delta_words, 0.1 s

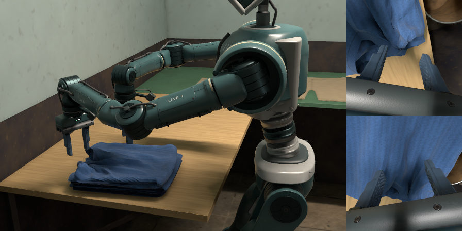R -168 531 1335, -1 100 1, 29 1 -96, 63. L -323 548 1285, 0 100 3, -74 2 -67, 52. Base. Camera 1489, -1 33 94, 100 3 0

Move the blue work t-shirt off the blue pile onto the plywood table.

R right 12 down 2 near 22 cw 6 open 3 L right 4 up 1 near 6 tipnear 1 ccw 6 open 4
